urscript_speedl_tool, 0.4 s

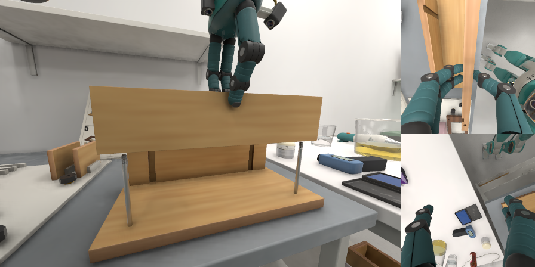R 392 -85 76, 1 100 0, -99 1 13, 126, tips 0 -75 146, 12 74 147, -12 74 147. L 42 -25 198, 0 100 1, 26 1 -97, 13, tips 0 15 145, 12 -15 147, -12 -15 147. Base. Head 7 9. Camera 172, 0 15 99, 100 0 0

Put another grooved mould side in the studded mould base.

speedl(in_tool([0.000, 0.000, 0.000, 0.00, 0.00, 0.00]), a=5) # right
rq_move(0) # right
set_thumb([0.000, 0.000, 0.000]) # right
set_index([0.000, 0.000, 0.000]) # right
set_middle([0.000, 0.000, 0.000]) # right
speedl(in_tool([0.000, 0.001, 0.020, 0.00, 0.00, 0.00]), a=5) # left
rq_move(255) # left
set_thumb([0.000, 0.000, 0.000]) # left
set_index([0.000, 0.000, 0.000]) # left
set_middle([0.000, 0.000, 0.000]) # left
set_base([0.000, 0.000, 0.000])
set_head([0.00, 0.00])
